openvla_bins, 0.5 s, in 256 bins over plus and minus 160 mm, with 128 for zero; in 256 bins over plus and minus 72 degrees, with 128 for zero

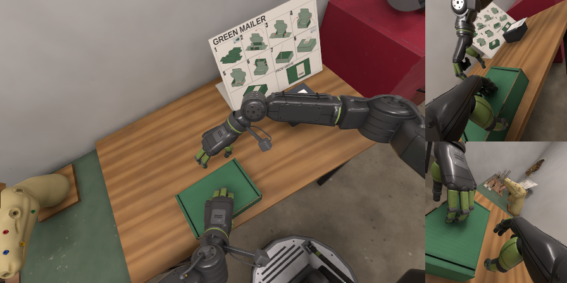R 10 57 676, -4 52 85, -92 32 -24, 64, tips 15 7 124, 23 86 125, 6 86 126, -10 40 66, -21 39 60. L 48 209 626, 17 32 93, -5 95 -31, 71, tips 15 -5 125, 21 -89 125, 4 -92 125, -13 -89 122, -27 -87 110. Base. Camera 729, -17 -45 -88

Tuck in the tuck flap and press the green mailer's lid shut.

169 103 122 127 126 139 96 128 135 128 128 117 128 128 117 128 128 128 128 128 128 128 129 124 124 127 128 128 178 128 128 128 128 128 128 128 131 128 128 128 128 128 128 128 128 128 128
